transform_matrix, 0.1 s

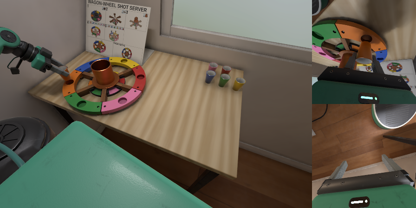R 337 -469 968, 0 0 -100, 0 100 0, 110. L 360 691 902, 50 -28 -82, 50 87 1, 45. Base. Head 32 50. Camera 117 41 1318, 54 33 -77, 52 -85 0
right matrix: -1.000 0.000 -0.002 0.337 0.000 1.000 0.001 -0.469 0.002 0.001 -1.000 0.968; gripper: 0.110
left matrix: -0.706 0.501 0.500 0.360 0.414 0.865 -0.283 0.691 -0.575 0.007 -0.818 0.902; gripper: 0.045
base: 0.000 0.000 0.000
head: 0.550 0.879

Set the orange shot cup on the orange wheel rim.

left matrix: -0.708 0.500 0.499 0.358 0.415 0.866 -0.279 0.695 -0.572 0.009 -0.820 0.897; gripper: 0.036
